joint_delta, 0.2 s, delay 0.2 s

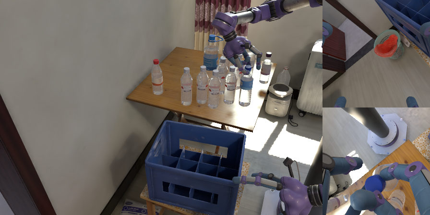R joints -5 61 118 150 -143 130, 316 -351 953, -41 35 -84, 64 -55 -54, 2, tips 0 -47 179, 21 2 173, 0 -26 113, -20 1 173. L joints -2 20 99 74 -60 61, 638 238 836, 66 -52 -54, -60 -80 2, 195, tips 0 110 179, 110 0 179, 0 -110 179, -110 0 179. Camera 1063 704 1674, -21 -77 -60, -95 30 -5

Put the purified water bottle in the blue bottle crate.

R580441439473523626499t500500500i486499492m500500501r514499492 L500500500501500500500
